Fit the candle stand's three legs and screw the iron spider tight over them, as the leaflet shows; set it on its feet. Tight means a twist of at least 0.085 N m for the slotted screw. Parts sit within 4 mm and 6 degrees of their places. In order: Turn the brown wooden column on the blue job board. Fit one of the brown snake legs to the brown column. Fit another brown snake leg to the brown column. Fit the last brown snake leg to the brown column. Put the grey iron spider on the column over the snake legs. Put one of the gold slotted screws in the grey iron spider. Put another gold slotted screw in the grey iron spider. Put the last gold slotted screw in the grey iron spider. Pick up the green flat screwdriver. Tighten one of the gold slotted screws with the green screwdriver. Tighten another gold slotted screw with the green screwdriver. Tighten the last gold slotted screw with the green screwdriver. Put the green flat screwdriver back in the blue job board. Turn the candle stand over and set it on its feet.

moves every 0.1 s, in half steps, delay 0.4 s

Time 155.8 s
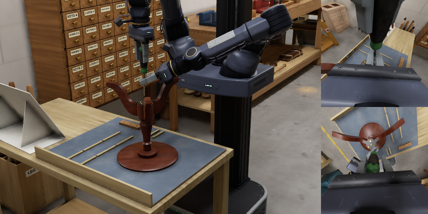C521 R479608645499600499437500577042e502535720 L477630646411542515517500599005e598570629

R498498504500438500460
R500498504500466500460
hold
hold
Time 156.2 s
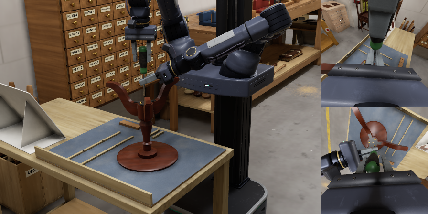C521 R479608645500600499401500513042e496535721 L476630646411543515517499599005e598569629

hold
hold
hold
hold
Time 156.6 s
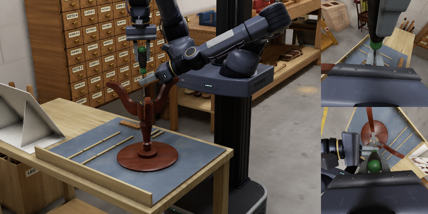C521 R479608645501600500400500491031e494535721 L476630646411543516516498599005e597568630

L500498502500500500500
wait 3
R498500504500524502500 L502498502500500502514
R498500504500550502500 L502498502500500502511
R498500504500580502500
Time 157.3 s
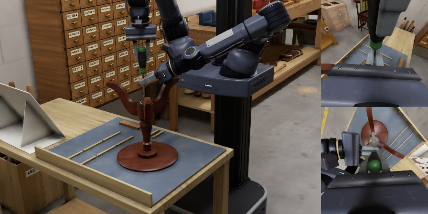C521 R479608645501600499400501492031e494535722 L476630646411543516517498599005e597568630

R498502504502594502500
R500502504502576502500
R500502504500552502500
R499502506500540502500
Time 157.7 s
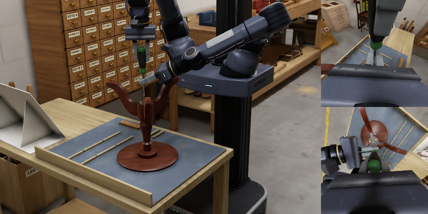C521 R479608645501600499401501515031e495535722 L476630646411543516517498599012e597568630

R500502504502536502500
R500502504502536502500
R500502504502540502500
R499502506502566502500
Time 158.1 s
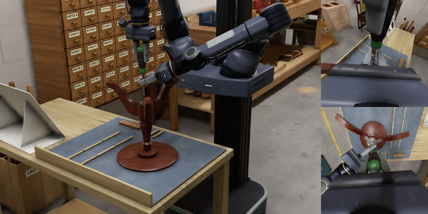C521 R479608645501600499421501561031e498535721 L476630645411543516517498599016e598569630

R501504506502592502500
R501504506502606502500 L506496503
R502504504502604500500 L512494501500500502500
R502504504502586500500 L522490498
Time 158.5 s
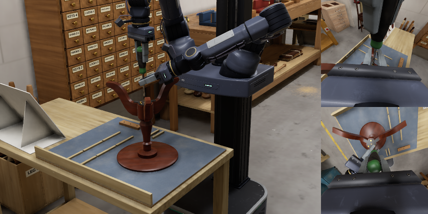C521 R479608645500600499443501582031e500534720 L476630645411543516517498599016e598569630

R504504504502566500500 L530486497
R504504504502536500500 L536480497
R502504504500512500500 L540480497
L539480495
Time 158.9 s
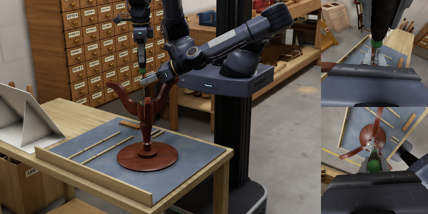C521 R479608646500600499513501599031e506535719 L478629645411542516517498599016e599569630

L534482497
L524486498
L514492499
hold
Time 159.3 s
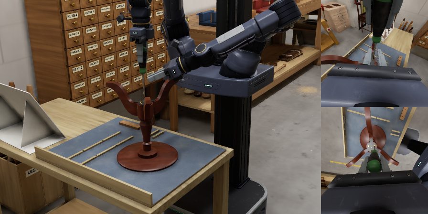C521 R479608646499600499535501594031e508535718 L486625644411542516517499599016e606564633

hold
hold
R502504504502506500500e509506493
R502504504502514500500e511506491
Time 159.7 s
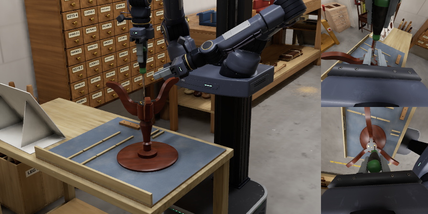C521 R479608646499600500535501594031e508535718 L491623643411542516517498599016e611560636

R502504504500518500500
R502504504500518500500
R502504504500516498500
R502504504502516498500
R502504502502518500500
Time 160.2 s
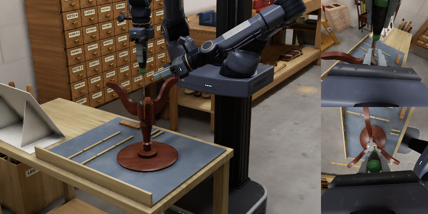C521 R480608646499600500540501592031e509535717 L491623643411542516517498599016e611560636

R504504504500518500500
R502504504500518500500
R502504504500518498500
R502504502502518498500
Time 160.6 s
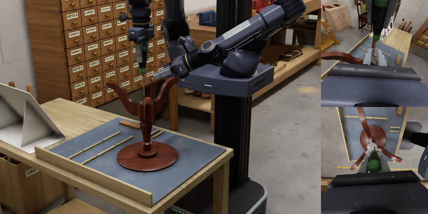C521 R479608646499600500551501586031e510536717 L491623643411542516517498599016e611560636

R502504502500518498500
R504504504500518500500
R504504504500516500500
R502504502500512498500
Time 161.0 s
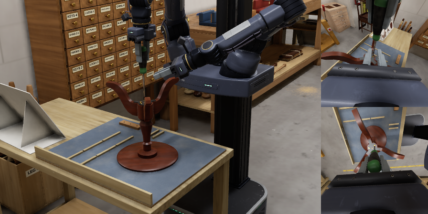C521 R480608646499600500563501578031e511536717 L491623643411542516517498599016e611560636

R500498502500498500500
hold
hold
hold
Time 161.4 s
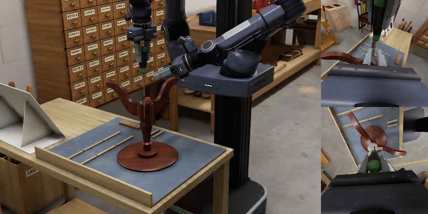C521 R480608646498600500572501570031e513536716 L491623643411542516517498599016e611560636

hold
R500492504500496500500 L500492504
R500486504 L500488504
R500482504500496500500 L500484504
R500484502500492500500 L500486504498500500500
